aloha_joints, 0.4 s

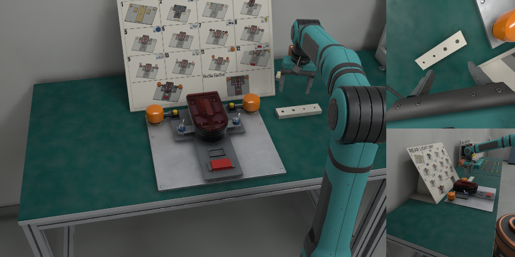R joints 14 4 103 0 73 6, 670 -150 81, -1 1 -100, 35 94 1, 81. Base. Camera -447 483 1035, 71 -17 -68, -23 -97 1
[0.245, 0.075, 1.802, 0.008, 1.270, 0.110, 0.73, 0.000, 0.000, 0.000]

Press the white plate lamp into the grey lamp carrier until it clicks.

[0.268, 0.267, 1.578, 0.004, 1.291, 0.236, 0.73, 0.000, 0.000, 0.000]
